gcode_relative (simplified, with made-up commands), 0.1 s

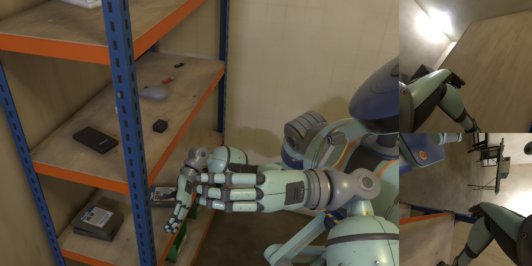R 417 -423 119, 75 -20 -63, 18 98 -10, 96, tips 16 -21 120, 23 125 114, 4 122 123, -14 123 114. L 468 16 636, 59 -79 -16, -77 -49 -41, 96, tips 15 12 123, 21 -106 124, 4 -106 125, -13 -107 122. Camera 706 427 1037, -36 -74 -56, -90 44 -1

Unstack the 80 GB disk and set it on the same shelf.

T1 G91 G1 X14.6 Y-12.7 Z-8.9 A1.5 B1.3 C-3.9 S96.0
